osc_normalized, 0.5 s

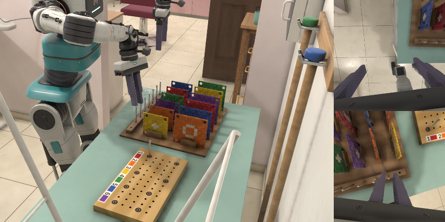R 379 -217 119, 22 -14 -97, -54 -84 0, 19. L 391 203 222, 0 0 -100, 0 -100 0, 128. Base. Camera 668 -1453 775, -12 87 -48, 98 17 6

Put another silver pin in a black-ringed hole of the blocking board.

[0.001, 0.002, -0.233, -0.008, 0.001, 0.006, 0.70, 0.000, 0.000, 0.000, 0.000, 0.000, 0.000, -1.00, 0.000, 0.000, 0.000]
